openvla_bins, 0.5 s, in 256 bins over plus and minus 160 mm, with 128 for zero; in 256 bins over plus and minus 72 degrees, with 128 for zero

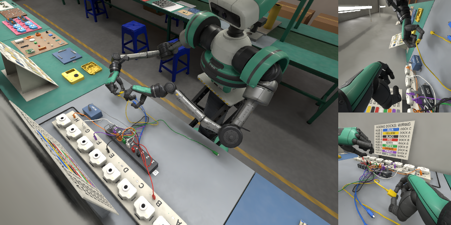R -281 -104 1050, 38 88 28, -48 45 -76, 4, tips 18 33 107, 18 59 108, 7 45 63, -11 42 56, -22 42 51. L -197 -41 874, -67 73 15, 73 68 -5, 10, tips 17 -29 106, 18 -65 107, 6 -43 74, -10 -40 66, -22 -39 60. Base. Camera 796, 6 -67 -74

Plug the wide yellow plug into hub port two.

177 146 92 92 132 95 0 128 128 128 128 128 128 128 128 128 128 128 128 128 128 128 137 86 153 128 128 128 28 128 128 128 128 128 128 128 128 128 128 128 128 128 128 128 128 128 128
